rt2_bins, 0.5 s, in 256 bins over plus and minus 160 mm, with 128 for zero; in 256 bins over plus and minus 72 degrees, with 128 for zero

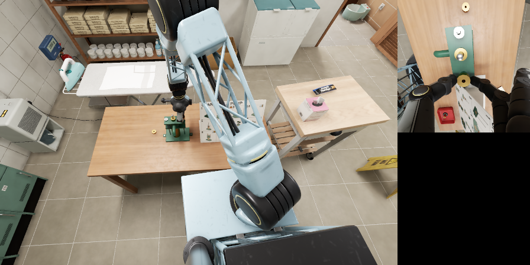R 608 208 1038, 0 0 -100, 97 -24 0, 26, tips 0 -26 175, 30 117 164, 0 23 177, -30 117 164. Base. Camera 6 195 1882, 49 -7 -87, -15 -99 0

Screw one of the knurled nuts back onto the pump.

0 128 128 128 128 128 169 201 128 122 129 128 131 126 128 136 130 128 130 125 128 128 128
